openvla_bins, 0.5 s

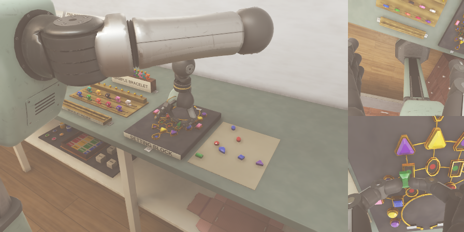R 22 28 981, -4 83 55, -84 -32 43, 7, tips 0 -14 129, 23 89 139, 0 11 131, -23 89 139. L -373 -462 937, 1 85 52, 94 17 -29, 126, tips 0 76 145, 23 -74 147, 0 -74 147, -23 -74 147. Base. Camera 589, -1 -85 -53

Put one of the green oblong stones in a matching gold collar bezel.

124 131 134 127 129 129 0 128 128 128 128 128 128 128 128 128 128 128 128 128 128 128 128 128 128 255 128 128 128 128 128 128 128 128 128 128 128 128 128 128 128
